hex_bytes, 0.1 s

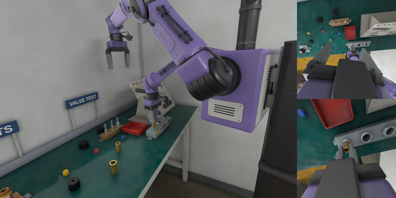R 11 329 741, 0 100 0, 59 0 81, 19. L -156 37 797, 0 100 0, 73 0 68, 94. Base. Camera 419, -1 27 96, 100 5 0

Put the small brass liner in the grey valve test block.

7FF80181E800800800E81800800800800800800000800800800
